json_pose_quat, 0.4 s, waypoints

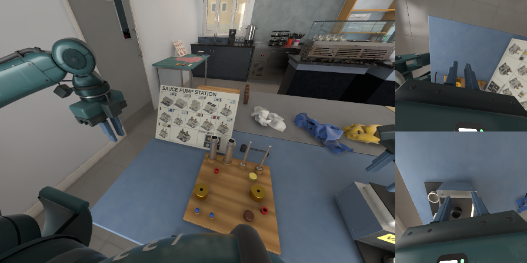R 444 -379 207, 0 0 -100, 98 21 0, 46. L 327 352 260, 0 0 -100, 100 -4 0, 17. Base. Camera 111 26 518, 74 24 -63, 30 -95 0
{"right": {"position": [0.444, -0.379, 0.207], "rotation": [0.001, 0.629, 0.777, 0.000], "gripper": 0.046}, "left": {"position": [0.327, 0.352, 0.260], "rotation": [0.000, 0.721, 0.693, -0.001], "gripper": 0.017}, "base": [0.000, 0.000, 0.000]}

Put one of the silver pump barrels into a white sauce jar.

{"right": {"position": [0.474, -0.227, 0.213], "rotation": [-0.001, 0.639, 0.769, 0.000]}}
